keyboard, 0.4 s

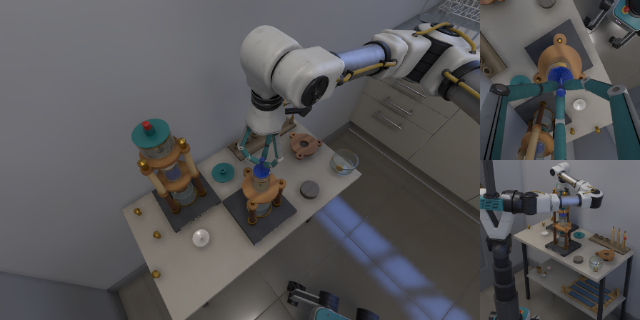R 38 506 337, 0 100 0, -41 0 -91, 9, tips 0 -9 198, 10 6 199, -10 6 199. Base. Camera 835, -3 83 56, 100 4 0

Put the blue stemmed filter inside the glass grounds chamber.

> f9 w1 k1 j1 x9
